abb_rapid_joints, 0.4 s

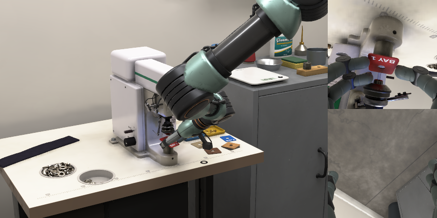R joints 25 0 82 0 -108 -90, 544 -237 96, 0 0 -100, 0 100 0, 126, tips 0 -75 146, 12 74 147, -12 74 147. L joints -25 49 99 -11 -62 11, 392 626 73, 38 69 -61, -91 40 -11, 30, tips 0 25 130, 12 -24 131, -12 -19 130. Torso joints 753. Camera -1071 194 646, 91 28 -30, 29 -96 -2
T_ROB_R: MoveAbsJ [25.0,0.0,82.5,-0.1,-107.5,-90.1], vmax, fine, tool0;
T_ROB_R: g_MoveTo 126.1;
T_ROB_R: Set_thumb [0.0,-74.9,145.6];
T_ROB_R: Set_index [11.5,73.6,146.7];
T_ROB_R: Set_middle [-11.5,73.6,146.7];
T_ROB_L: MoveAbsJ [-24.9,48.8,99.3,-10.6,-61.8,10.7], vmax, fine, tool0;
T_ROB_L: g_MoveTo 30.0;
T_ROB_L: Set_thumb [0.0,25.2,130.4];
T_ROB_L: Set_index [11.5,-24.2,130.9];
T_ROB_L: Set_middle [-11.5,-19.5,130.3];
Set_torso [753.1];

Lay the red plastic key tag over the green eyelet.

T_ROB_L: MoveAbsJ [-24.9,48.4,98.9,-10.9,-61.1,10.7], vmax, fine, tool0;
T_ROB_L: g_MoveTo 15.4;
T_ROB_L: Set_thumb [0.0,22.7,129.4];
T_ROB_L: Set_index [11.5,-20.3,129.7];
T_ROB_L: Set_middle [-11.5,-20.5,130.3];
